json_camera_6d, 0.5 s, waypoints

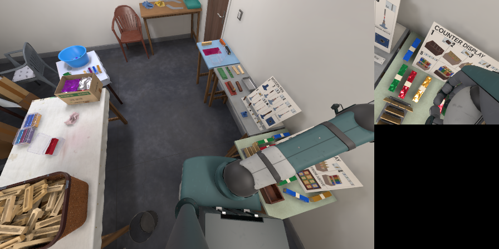R 716 57 733, -61 36 71, 80 31 52, 0, tips 18 38 106, 19 57 108, 6 44 74. Base. Head 4 62. Camera 1098, 0 -47 -88
{"arm": {"position": [0.716, 0.057, 0.733], "rotation": [0.033, -0.879, 0.476, 0.795, 0.311, 0.520], "gripper": 0.000, "thumb": [0.018, 0.038, 0.106], "index": [0.019, 0.057, 0.108], "middle": [0.006, 0.044, 0.074]}, "base": [0.000, 0.000, 0.000], "head": [0.071, 1.076]}

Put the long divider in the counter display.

{"arm": {"position": [0.715, 0.057, 0.733], "rotation": [0.021, -0.880, 0.474, 0.796, 0.302, 0.525], "gripper": 0.000, "thumb": [0.017, 0.037, 0.106], "index": [0.019, 0.057, 0.107], "middle": [0.006, 0.044, 0.074]}, "base": [-0.090, -0.008, 0.190], "head": [0.072, 1.077]}
